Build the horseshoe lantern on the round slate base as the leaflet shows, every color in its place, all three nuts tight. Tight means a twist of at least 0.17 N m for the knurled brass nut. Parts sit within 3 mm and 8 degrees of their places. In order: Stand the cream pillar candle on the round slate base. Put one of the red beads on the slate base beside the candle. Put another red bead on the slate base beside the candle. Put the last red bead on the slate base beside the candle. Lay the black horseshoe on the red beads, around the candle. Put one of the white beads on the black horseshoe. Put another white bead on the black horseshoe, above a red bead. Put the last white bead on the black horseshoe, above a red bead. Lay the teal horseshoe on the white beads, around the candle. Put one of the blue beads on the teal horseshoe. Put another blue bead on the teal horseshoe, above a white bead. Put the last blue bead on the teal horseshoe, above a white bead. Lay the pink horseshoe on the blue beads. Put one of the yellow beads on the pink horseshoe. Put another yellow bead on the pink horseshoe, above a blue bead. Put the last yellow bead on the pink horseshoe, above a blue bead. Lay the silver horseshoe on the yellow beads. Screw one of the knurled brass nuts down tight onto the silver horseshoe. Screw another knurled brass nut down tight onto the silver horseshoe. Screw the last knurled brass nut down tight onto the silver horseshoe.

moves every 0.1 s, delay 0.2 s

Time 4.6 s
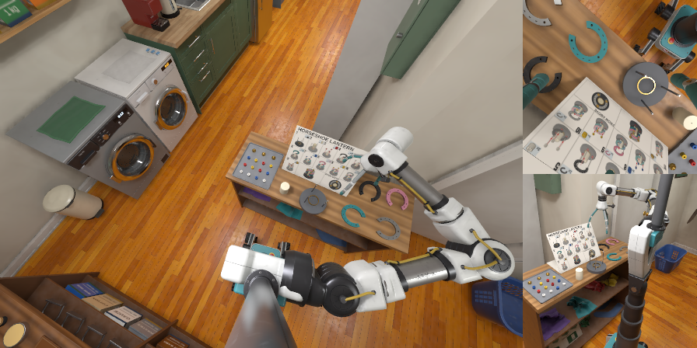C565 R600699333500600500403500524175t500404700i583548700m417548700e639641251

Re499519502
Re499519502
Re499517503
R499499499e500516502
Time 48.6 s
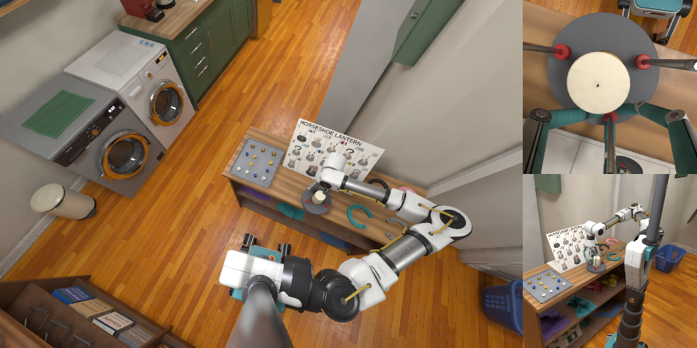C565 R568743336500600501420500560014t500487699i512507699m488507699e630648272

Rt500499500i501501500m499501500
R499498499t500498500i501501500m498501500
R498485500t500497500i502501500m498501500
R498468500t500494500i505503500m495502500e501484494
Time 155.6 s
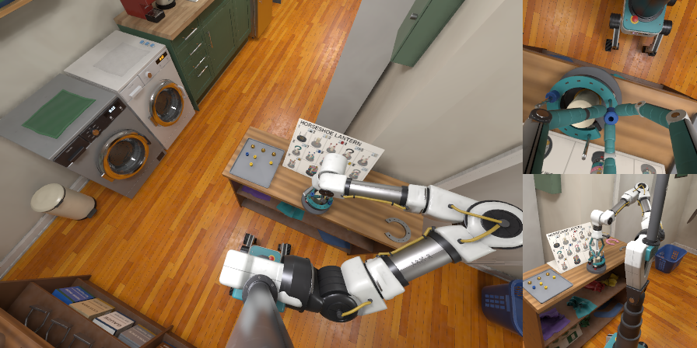C565 R557719319500600500420500560014t500489699i511507698m487507699e623614266

R498531499e510532509
R498527499e509530507
R499518499
hold
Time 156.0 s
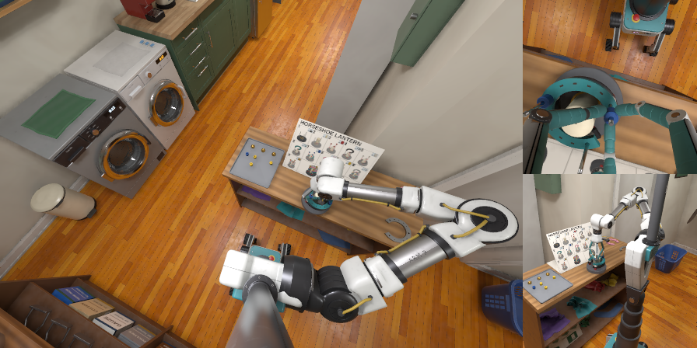C565 R556728319500600500420500560014t500489699i511507698m487507699e626623270

R498502499
hold
hold
Rt500503499i493497498m510496496
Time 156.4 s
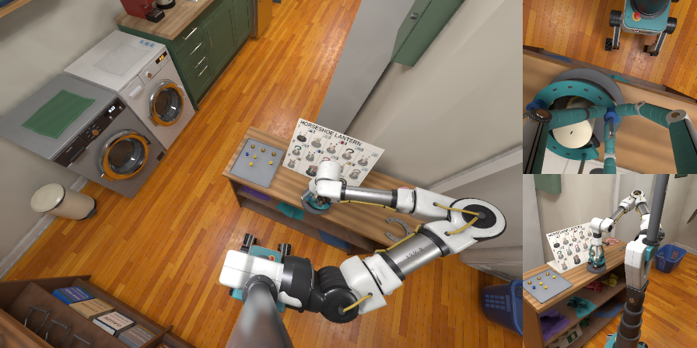C565 R556731319500600500420500560014t500489699i511507698m487507699e626625271

R499499499i495498499m508497498
Rt500501500i498499500m503499500
R499500499t500499500i500501500m499500500
Ri501501500m499500500
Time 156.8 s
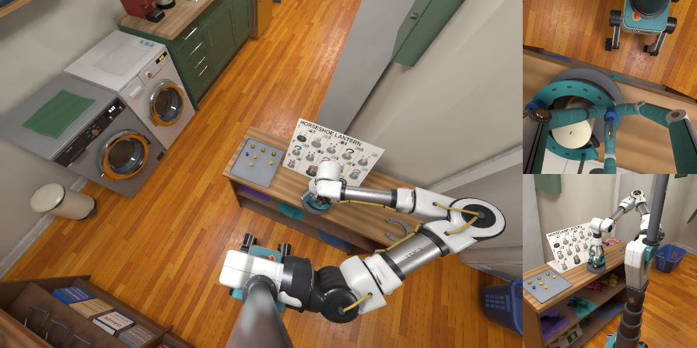C565 R556731319500600500420500560014t500488699i512507699m487508699e626625271

R499497499t500498500m498501500
R499485499t500497500i502502500m498501500
R498469500t500496500i503502500m497502500
R495451503t500495500m498501500
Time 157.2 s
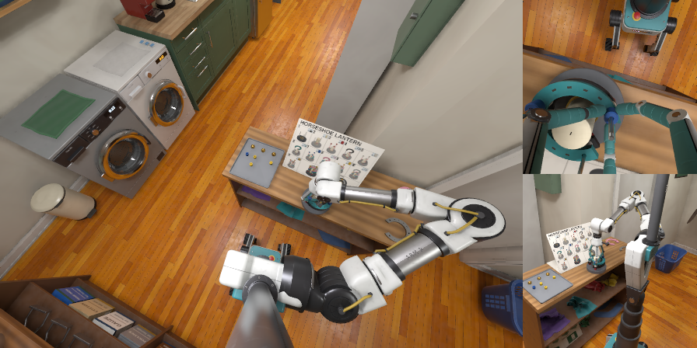C565 R556731319500600500420500560018t500486699i513508699m485509699e626624270

R489442508t500496500i502501500e491471492
R474453522i502500500e477470515
R458473536e463476540
R446494547e455487556
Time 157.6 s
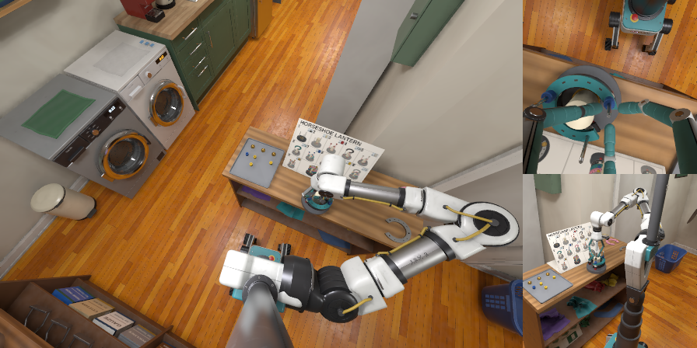C565 R554715321500600500420499561026t500481699i516510699m483510699e622615269

R442504551t500499500e451496559
R442508550e450503556
R443509550e450507551
R444511550e448511548
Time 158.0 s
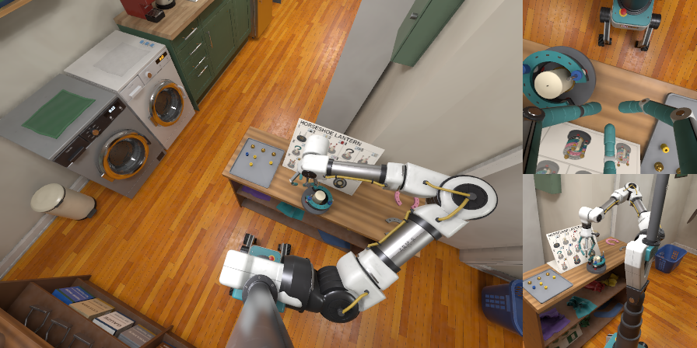C565 R537713337500600499420501560027t500480699i517510699m483510699e605612289

R444512550e447515544
R443512550e444518541
R443511550e443521537
R444512549e441525534
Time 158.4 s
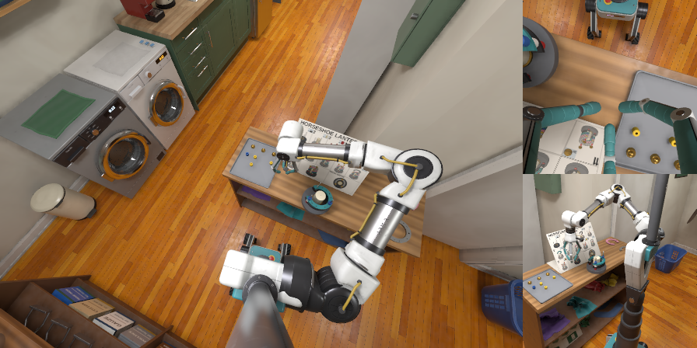C565 R518717354500600499420501560027t500479699i517510699m483510699e585616306

R444512549e438527530
R444513549e435531526
R444513550e430534522
R445519548e426540517
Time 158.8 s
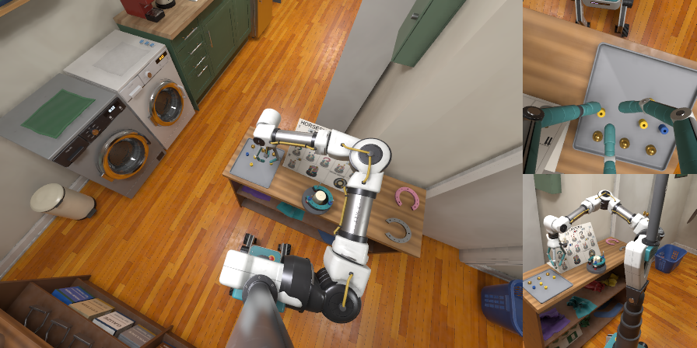C565 R498721372500600499420501560027t500479699i517510699m483510699e563625317

R448525546
R459535536
R471541525
R485539513
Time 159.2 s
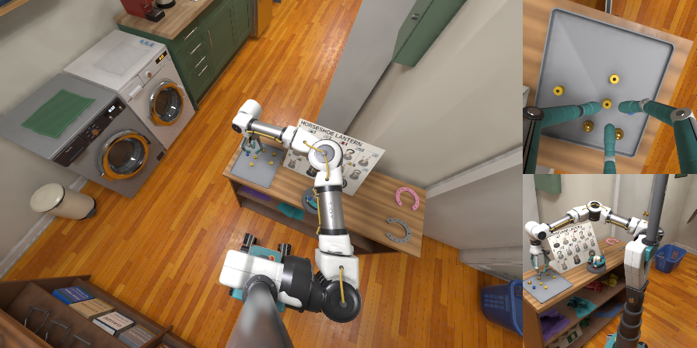C565 R480729389500600498420501560027t500479699i517510699m483510699e537641321

R494530505
R499517501
hold
hold
